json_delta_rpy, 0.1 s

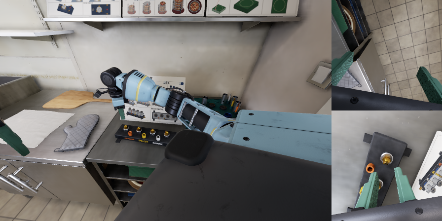R 596 -351 141, 0 0 -100, 82 -57 0, 28. L 431 31 340, 0 0 -100, 0 100 0, 110. Base. Head -55 36. Camera 120 -72 537, 46 -66 -59, -82 -57 0

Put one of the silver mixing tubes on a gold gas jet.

{"base": {"forward": 0.5, "left": -1.5, "turn_left": 0.0}}
